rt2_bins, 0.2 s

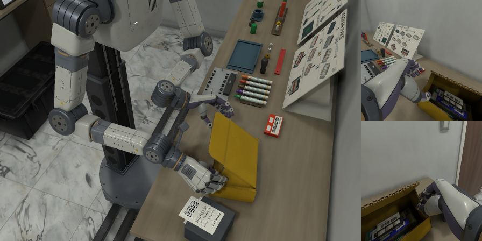R 546 -236 107, 56 53 -63, 80 -56 24, 2, tips 17 35 125, 23 56 127, 5 48 123, -12 46 120, -28 49 109. L 450 -44 138, 76 -12 -64, -34 -91 -23, 63, tips 15 -9 124, 21 -90 124, 4 -84 125, -13 -84 122, -28 -85 109. Base. Camera 720 -780 986, -34 58 -74, 86 51 0

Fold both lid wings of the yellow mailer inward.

0 128 128 128 128 128 128 255 128 128 128 128 128 128 128 128 128 128 128 128 128 128 128 132 154 141 117 143 113 94 128 128 128 128 129 128 128 128 128 128 128 128 128 127 128 128 128 128
